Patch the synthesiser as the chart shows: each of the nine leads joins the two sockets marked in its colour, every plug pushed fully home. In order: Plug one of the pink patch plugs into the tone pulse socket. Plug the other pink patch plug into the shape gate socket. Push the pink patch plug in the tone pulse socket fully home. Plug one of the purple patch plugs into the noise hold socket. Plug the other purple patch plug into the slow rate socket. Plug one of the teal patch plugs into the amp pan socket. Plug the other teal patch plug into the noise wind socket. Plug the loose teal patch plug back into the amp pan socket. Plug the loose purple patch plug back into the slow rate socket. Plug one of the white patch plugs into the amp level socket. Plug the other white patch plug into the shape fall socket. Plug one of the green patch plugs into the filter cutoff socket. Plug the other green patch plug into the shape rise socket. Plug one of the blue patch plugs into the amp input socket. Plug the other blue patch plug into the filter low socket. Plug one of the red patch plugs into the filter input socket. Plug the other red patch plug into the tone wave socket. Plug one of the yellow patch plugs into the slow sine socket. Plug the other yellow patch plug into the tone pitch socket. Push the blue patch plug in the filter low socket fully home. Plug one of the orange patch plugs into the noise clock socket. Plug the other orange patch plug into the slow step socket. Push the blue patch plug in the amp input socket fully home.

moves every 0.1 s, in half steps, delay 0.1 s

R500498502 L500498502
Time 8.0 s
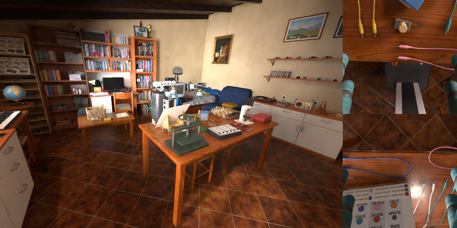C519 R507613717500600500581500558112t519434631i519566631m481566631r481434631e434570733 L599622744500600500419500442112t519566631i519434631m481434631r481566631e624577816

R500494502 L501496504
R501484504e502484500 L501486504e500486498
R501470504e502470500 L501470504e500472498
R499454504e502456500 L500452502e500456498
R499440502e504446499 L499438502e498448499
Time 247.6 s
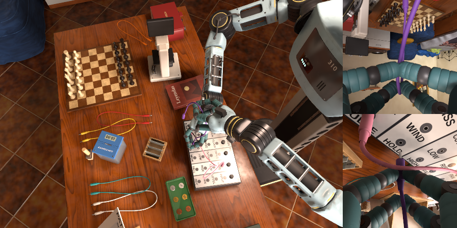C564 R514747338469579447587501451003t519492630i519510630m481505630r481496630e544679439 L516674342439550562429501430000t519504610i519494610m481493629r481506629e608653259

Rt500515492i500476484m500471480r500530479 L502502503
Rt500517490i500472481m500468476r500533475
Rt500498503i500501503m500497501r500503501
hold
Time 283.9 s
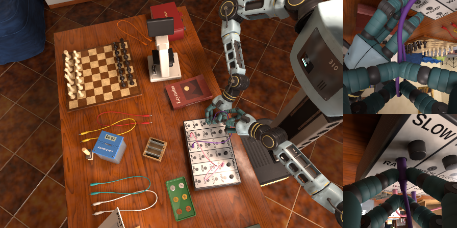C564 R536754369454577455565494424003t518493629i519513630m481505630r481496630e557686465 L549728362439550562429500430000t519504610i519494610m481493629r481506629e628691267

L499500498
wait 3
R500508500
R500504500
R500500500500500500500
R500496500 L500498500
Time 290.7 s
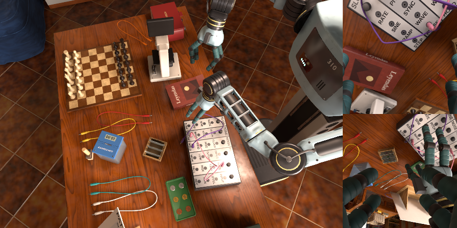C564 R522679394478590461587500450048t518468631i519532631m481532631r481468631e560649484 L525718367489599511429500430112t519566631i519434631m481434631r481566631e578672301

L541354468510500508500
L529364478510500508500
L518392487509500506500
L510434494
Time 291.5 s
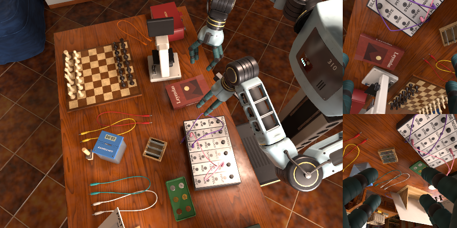C564 R522679394478590462587500450048t518468631i519532631m481532631r481468631e560649484 L532688361483597518429500430112t519566631i519434631m481434631r481566631e579662291

Lt500499500i500501500m500501500r500499500
L512494469502494503500t500488500i500512500m500512500r500488500
L524484421505484509500i500512500
L538478378508474514500t500489500i500511500m500511500r500489500
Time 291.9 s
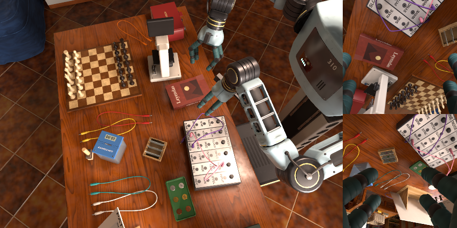C564 R522679394478590461587500450048t518468631i519532631m481532631r481468631e560649484 L533687359481597518430500429102t519559632i519440632m481440632r481560632e580662290

L546474357512468516500t500489500i500511500m500511500r500489500
R508498483 L547472351512468516500t500489498i500511498m500511499r500489499
R514500466 L545472352511468514500t500490493i500511494m500511495r500489495
R519500451 L541474369510470513500t500487485i500513487m500511488r500489488
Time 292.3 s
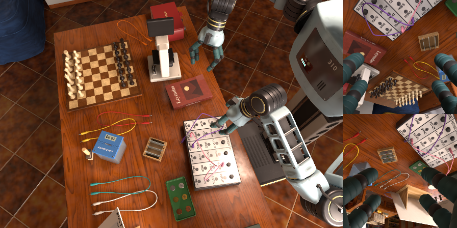C564 R522679392478590461587500450048t518468631i519532631m481532631r481468631e559649484 L539682336469593520443499418075t519545630i519454631m481453631r481547631e594664271

R520500441e459492452 L534480392506476510500t500485483i500516483m500516482r500484482
R518498449 L525486426504482507500t500487487i500514486m500514485r500486485
R512498469 L514492458t500491491i500510489m500511488r500489488
R507498489500500500500 Lt500492495i500508493m500509493r500491493
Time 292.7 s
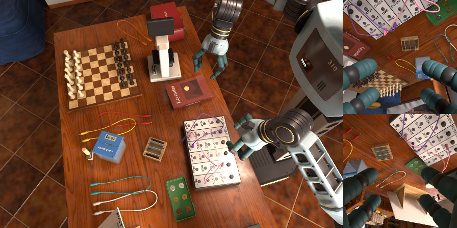C564 R525679383478590462586500450048t518468631i519532631m481532631r481468631e553648478 L544679319461590520455500411040t519528612i519471614m481470614r481530614e613663259

L502498499t500492498i500507496m500508496r500492496
Lt500496499i500508498m500508498r500492498
Lt500496500m500505499r500495499
Lt500498499i500504498m500504498r500496498
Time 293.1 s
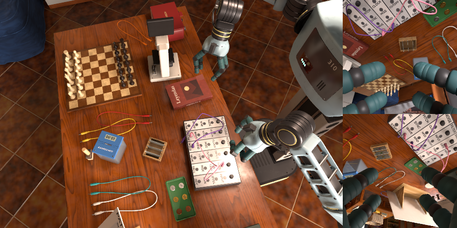C564 R525679383478590462586500450048t518468631i519532631m481532631r481468631e552648476 L545679318461590519456500410024t519520609i519480609m481480609r481520609e614663258

Lt500493497i500508495m500509495r500491495
R501500502 Lt500499500i500500501m500501500r500499500
Lt500501501i500499502
L502500503
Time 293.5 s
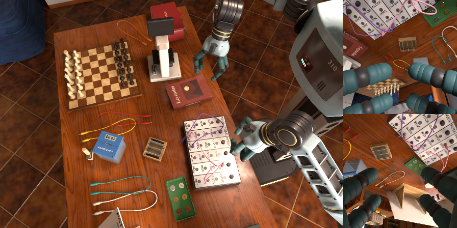C564 R525679383478590462587500450048t518468631i519532631m481532631r481468631e552648476 L545679318461590519456500410015t519516608i519484607m481485607r481515607e614663258

hold
Li500499500
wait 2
B500500499
B503504492
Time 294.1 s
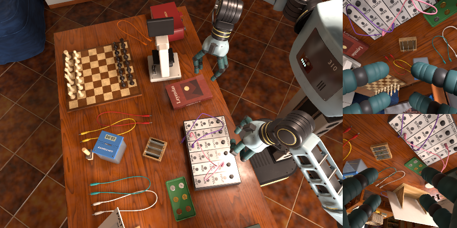C564 R525679383478590462586500450048t518468631i519532631m481532631r481468631e553648476 L545679318461590519456500410019t519518609i519482609m481482609r481518609e614663258

B508509479
B515515464
B520520451
B524524440
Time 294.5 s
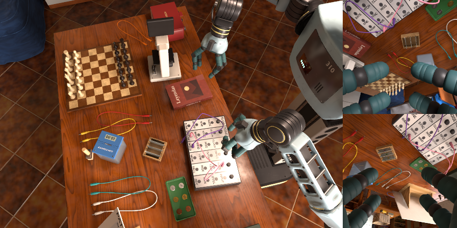C564 R523679387475590464582500443048t518468631i519532631m481532631r481468631e556648477 L538679320462590522449500414020t519518609i519482609m481482609r481518609e605663256

B527527432
B530529427
B531530424
B530529425
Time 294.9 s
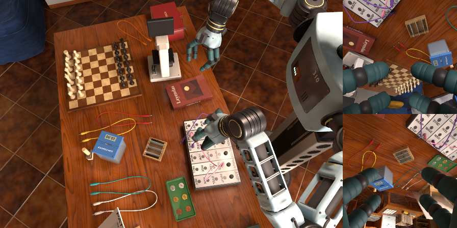C564 R517679395468590470569500428048t518468631i519532631m481532631r481468631e568648478 L518679328467590529433500426020t519518609i519482609m481482609r481518609e573663251

B529528430
L503498501 B526525437
B522521446
B516516458
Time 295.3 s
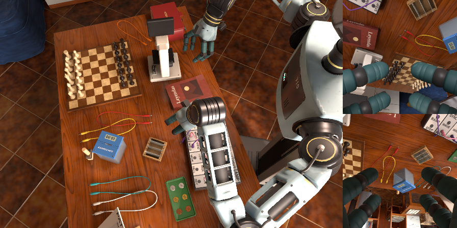C564 R514679405463590477553500416048t518468631i519532631m481532631r481468631e580648476 L501679339474590535419500441020t519518609i519482609m481482609r481518609e539663253

B510511472
B505506487
hold
hold
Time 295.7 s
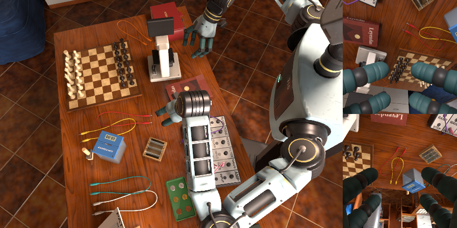C564 R513679409461590479547500412048t518468631i519532631m481532631r481468631e586648475 L496679344477590537416500447020t519518609i519482609m481482609r481518609e524663256

hold
hold
hold
hold
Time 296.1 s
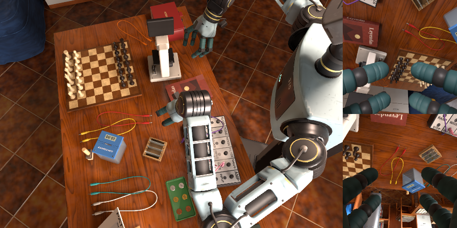C564 R513679409461590479548500412048t518468631i519532631m481532631r481468631e586648475 L496679344476590537416500446020t519518609i519482609m481482609r481518609e524663256

hold
hold
L483524473495486491500
L462550446489470486500
L447570425485460479500
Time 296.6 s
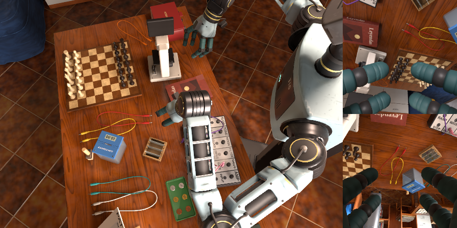C564 R513679409461590479548500412048t518468631i519532631m481532631r481468631e586648475 L496680343477590536416500445020t519518609i519482609m481482609r481518609e525663256

L444576417482456478500
L443578415482454478500
L443578415482454478500
L444578417482454478500
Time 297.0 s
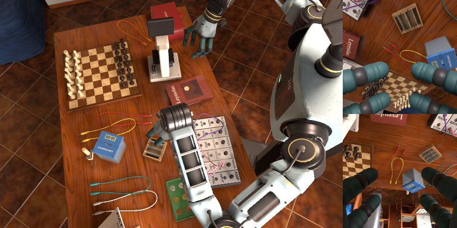C564 R513679409461590479548500412048t518468631i519532631m481532631r481468631e586648475 L486692330482596523432504427020t519518609i519482609m481482609r481518609e528665252

L444578417482456478500
L442578418482454478500
L442578418482456478500
L451586429484462482500
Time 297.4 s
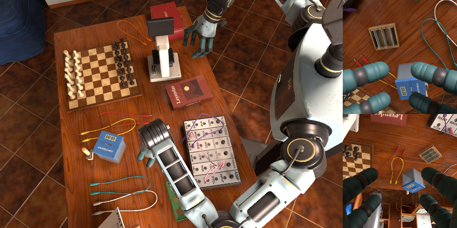C564 R513679409461590479548500412048t518468631i519532631m481532631r481468631e586648475 L476706316491599510454504411020t519518609i519482609m481482609r481518609e529667252

L464594445487470487500
L479608466491482494500
L491618485
L499624494
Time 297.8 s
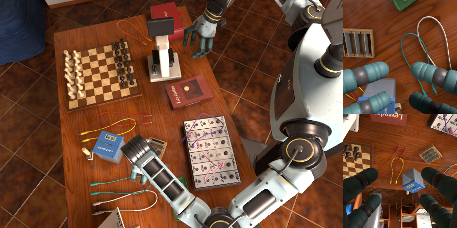C564 R513679409461590479548500412048t518468631i519532631m481532631r481468631e586648475 L469721305500600501472501404020t519518609i519482609m481482609r481518609e528670255

L502624499
L503608501
L504584502499500503500
L504550502
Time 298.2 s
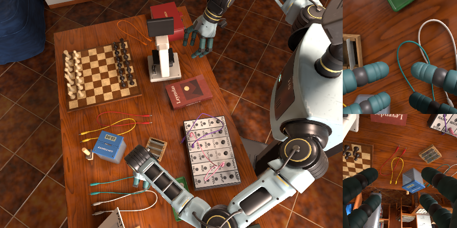C564 R513679409461590479548500412048t518468631i519532631m481532631r481468631e586648475 L469742304501600500473500404020t519518609i519482609m481482609r481518609e529677258

hold
L503506501
L503500501500500500500
hold
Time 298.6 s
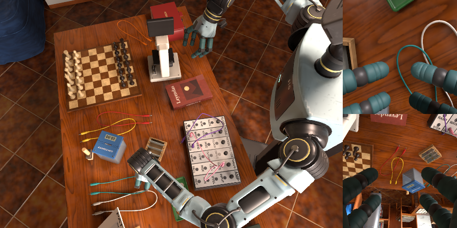C564 R513679409461590479548500412048t518468631i519532631m481532631r481468631e586648475 L469748305500600500473500404020t519518609i519482609m481482609r481518609e529679259

hold
L488534503500502500500
L475570509500506500500
L469596510500508500500
L471598511501508502500
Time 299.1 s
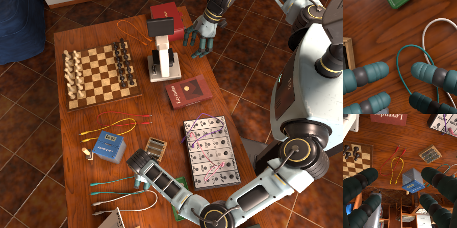C564 R513679409461590479548500412048t518468631i519532631m481532631r481468631e586648475 L467753305501600500472500404020t519518609i519482609m481482609r481518609e528681262

L483590506
L494578501
L500566500499502503500
L503556501
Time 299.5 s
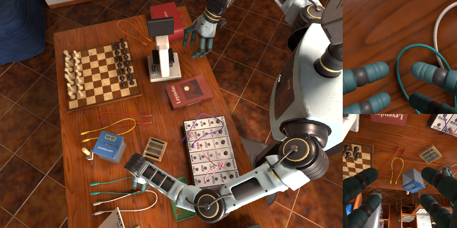C564 R513679409461590479548500412048t518468631i519532631m481532631r481468631e586648475 L463769306501600500469501405020t519518609i519482609m481482609r481518609e526686272

L503542501
L503528501
L502514499
hold
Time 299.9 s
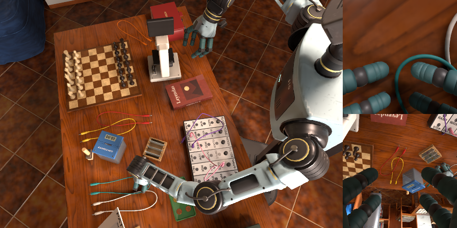C564 R513679409461590479548500412048t518468631i519532631m481532631r481468631e586648475 L463777306501600500469500405020t519518609i519482609m481482609r481518609e526689277

hold
hold
hold
Lt500496501i500505501m500504501r500496501
hold
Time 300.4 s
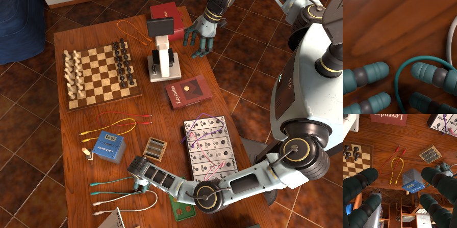C564 R513679409461590479548500412048t518468631i519532631m481532631r481468631e586648475 L463778306500600500469500405019t519518609i519482609m481482609r481517609e526689278

Lt500495500m500505500r500495500
Lt500495500i500505500m500505500r500495500
Lt500495500i500505500m500505500r500495500
Lt500495500i500505500m500505500r500495500
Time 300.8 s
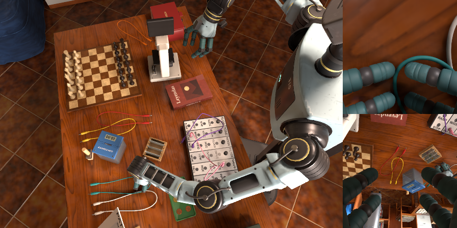C564 R513679409461590479548500412048t518468631i519532631m481532631r481468631e586648475 L463778306500600500469500405006t519511609i519488609m481488609r481512609e526689278

Lt500495500i500505500m500505500r500495500
Lt500495500i500505500m500505500r500495500
Lt500495501m500504501r500496501
Lt500495500i500505500m500505500r500495500
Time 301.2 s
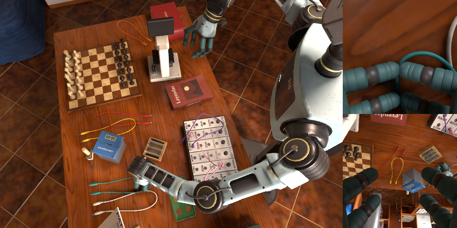C564 R513679409461590479548500412048t518468631i519532631m481532631r481468631e586648475 L463777306500600500469500405000t519506609i519493609m481493609r481507609e526689278

Lt500495500m500505500r500495500
Lt500495499i500506499m500506499r500494499
Lt500498498i500503498m500503498r500497498
Lt500496496i500506495m500506495r500494495
Lt500495496i500507495m500507495r500493495
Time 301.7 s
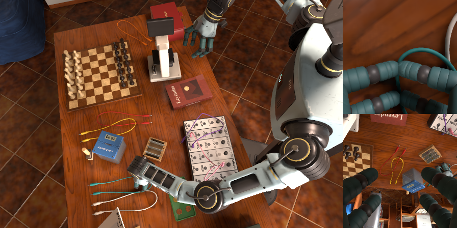C564 R514679409461590479548500412048t518468631i519532631m481532631r481468631e586648475 L463777306500600500469500405000t519505611i519492611m481493611r481506611e526689277

Lm500507495r500493495
hold
hold
L503498501t500492493i500512491m500511491r500489491
L503490501t500487489i500518484m500518484r500482484
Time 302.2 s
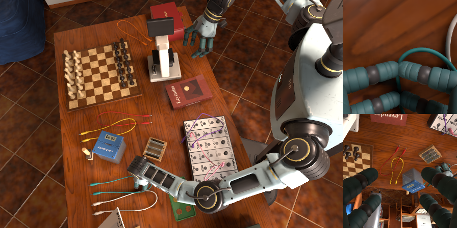C564 R514679409461590479548500412048t518468631i519532631m481532631r481468631e586648475 L463777306500600500469500405000t519505610i519492610m481494610r481506610e526689277

L502482499t500484485i500522477m500522477r500478477
L503472498
L503464498i500522477
L504462500
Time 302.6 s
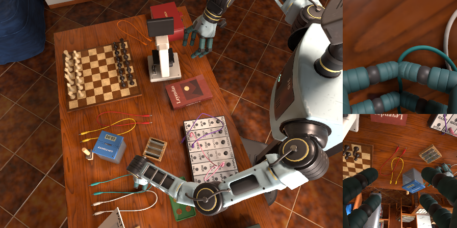C564 R513679409462590479548500412048t518468631i519532631m481532631r481468631e586648475 L463775306500600500469500405000t519504610i519493610m481495610r481505610e526688276

L502470499
hold
hold
hold
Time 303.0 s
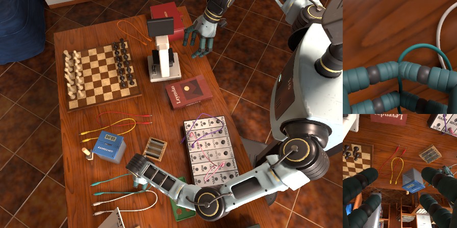C564 R513679409461590479548500412048t518468631i519532631m481532631r481468631e586648475 L463770306500600500469500405000t519504610i519493610m481495610r481505610e526687273

hold
Lt500485487m500507502r500494502
Lm500495506r500505506
Lm500494506r500506506
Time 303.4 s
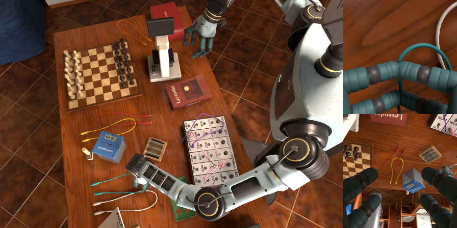C564 R513679409461590479548500412048t518468631i519532631m481532631r481468631e586648475 L463770306500600500469500405000t519504610i519493610m481494613r481506613e526687273

Lm500492505r500507505
Lm500494505r500506505
Lm500495504r500505504
Lm500496504r500505504
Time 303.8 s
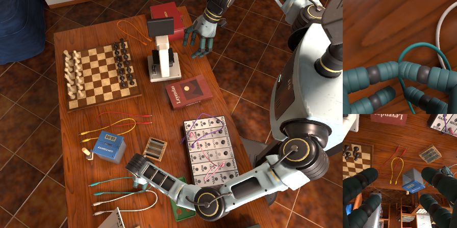C564 R513679409461590479548500412048t518468631i519532631m481532631r481468631e586648475 L463770306500600500469500405000t519504610i519493610m481487619r481513619e526687273

Lm500496504r500504504
Lm500496504r500504504
Lm500496504r500504504
Lm500495504r500505504
Lm500495503r500505503
Lm500495503r500505503
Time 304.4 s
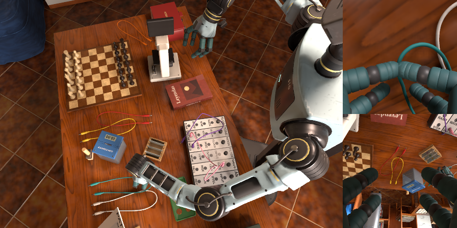C564 R513679409461590479548500412048t518468631i519532631m481532631r481468631e586648475 L463770306500600500469500405000t519504610i519493610m481479626r481521626e526687273

Lm500495503r500505503
Lm500507502r500493502
Lm500507502r500493502
Lm500508501r500492501
Lm500509500r500491500
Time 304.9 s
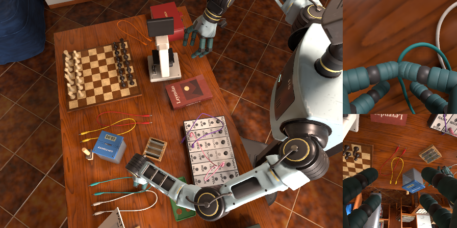C564 R513679409461590479548500412048t518468631i519532631m481532631r481468631e586648475 L463770306500600500469500405000t519504610i519493610m481481630r481519630e526687273

Lm500510499r500490499
Lm500511498r500489498
Lm500510498r500490498
hold
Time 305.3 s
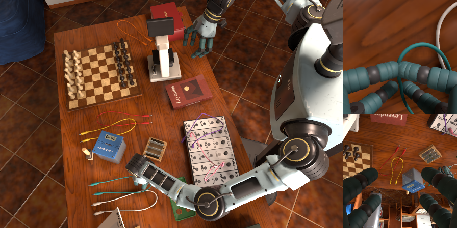C564 R513679409461590479548500412048t518468631i519532631m481532631r481468631e586648475 L463770306500600500469500405000t519504610i519493610m481492629r481508629e526687273

hold
hold
L493472500
L480444498
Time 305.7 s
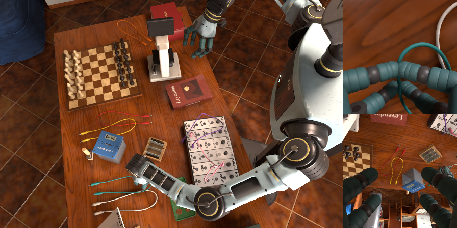C564 R513679409461590479548500412048t518468631i519532631m481532631r481468631e586648475 L463770306500600500469500405000t519504610i519493610m481493629r481507629e526687273

L465414496
L452400494
L442392493502500503500
L435390493502500508500
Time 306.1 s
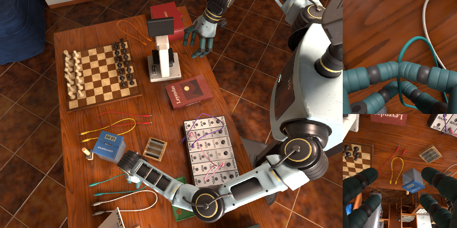C564 R513679409461590479548500412048t518468631i519532631m481532631r481468631e586648475 L456756306500600500469500405000t519504610i519493610m481493629r481507629e524682272

L432392493506500517500
L428392490509500525500
L428392490510500531500
L428390490510500536500
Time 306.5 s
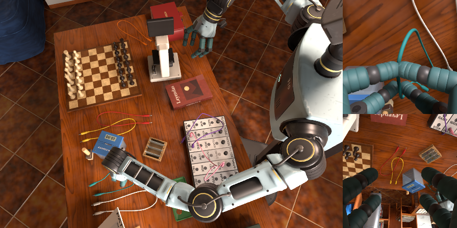C564 R513679409461590479548500412048t518468631i519532631m481532631r481468631e586648475 L444738304490599504468501405000t519504610i519493610m481493629r481507629e520676272

L431390491511498538500
L436390492512500539500
L452390502513502537500
L472392515514508534500
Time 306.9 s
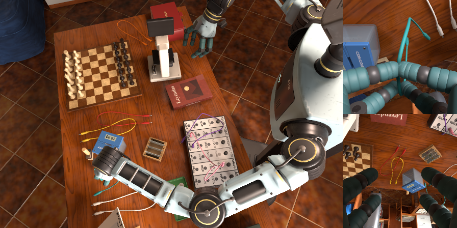C564 R513679409461590479548500412048t518468631i519532631m481532631r481468631e586648475 L432720303469595510469500405000t519504610i519493610m481493629r481507629e520670268

L500396538514514527500
L527402559514520519500
L544404572514524515500
L552406576512526512500
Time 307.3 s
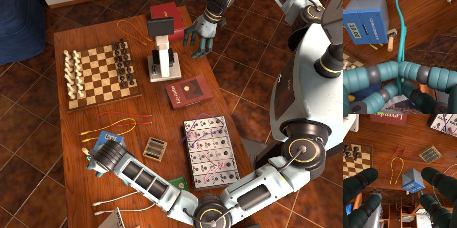C564 R513679409461590479548500412048t518468631i519532631m481532631r481468631e586648475 L431702310457588521461502408000t519504610i519493610m481493629r481507629e521667262

L553406578512526512500
L552406576514526510500
L553406578514528510500
L553404578514528510500
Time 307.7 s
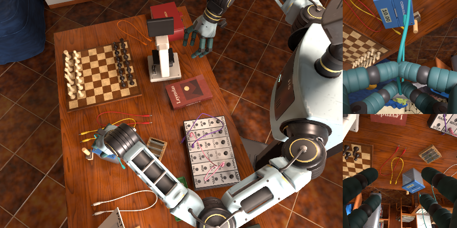C564 R513679409462590479548500412048t518468631i519532631m481532631r481468631e586648475 L439686323454583533448505415000t519504610i519493610m481493629r481507629e522665260

L553406578514528510500
L553406578514526510500
L554410580514528510500
R502502499 L555414581512528512500
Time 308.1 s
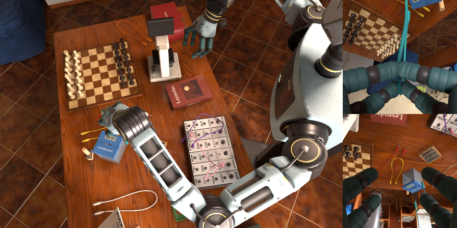C564 R513679409461590479548500412048t518468631i519532631m481532631r481468631e586648475 L448671336455577546435507424000t519504610i519493610m481493629r481507629e521662261

R496514490499502503500 L559428588515530512500
R488532481497506507500 L563440595516532514500
R476562465496510512500 L565452601517534516500e486498527
R466586453493514516500 L566456603518536517500e485500533
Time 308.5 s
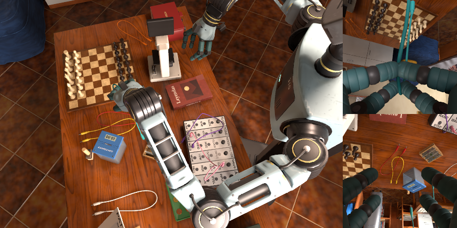C564 R512682408459589479546500411048t518468631i519532631m481532631r481468631e585648475 L458659352459569559422507437000t519503610i519493610m481493629r481507629e518660265

R461602444493518519500 L566458603518536517500
R459606441492518521500 L568458603518536515500
R459608438492520521500 L568458603518536515500
R461606440492518521500 L566458600518534515500
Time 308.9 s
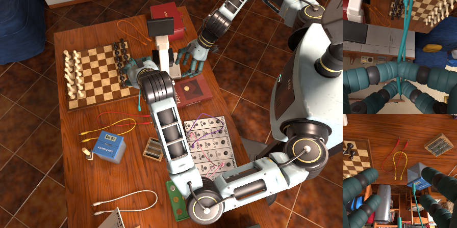C564 R504699399449584480537501407048t518468631i519532631m481532631r481468631e579655472 L468651370466560573411504455000t519503610i519493610m481493629r481507629e516660271

R467592447493516519500 L557464585516530514500
R477572458493512516500 L545472566512524512500
R488542472 L530482540
hold
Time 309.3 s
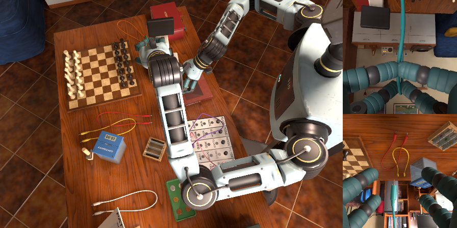C564 R498714390440578482529500404048t518468631i519532631m481532631r481468631e572666466 L477646384475551582404500471000t519504610i519493610m481493629r481507629e513661279

R500506496
hold
R502500499
hold
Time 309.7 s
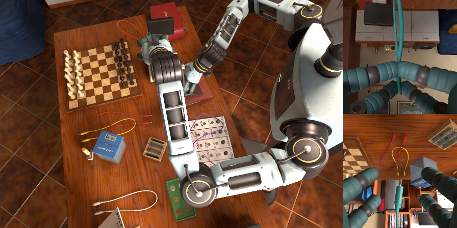C564 R498715390438577482528500404048t518468631i519532631m481532631r481468631e571668465 L479645386476550583404500472000t519504610i519493610m481493629r481507629e513661281

hold
hold
hold
hold
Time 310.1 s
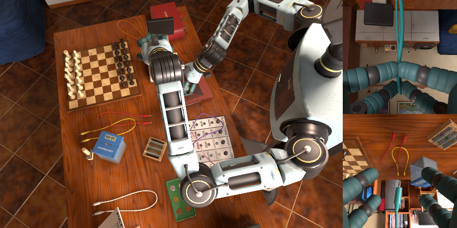C564 R498715390438577482528500404048t518468631i519532631m481532631r481468631e571668465 L478645386476550583404500472000t519504610i519493610m481493629r481507629e513661281

hold
hold
hold
hold
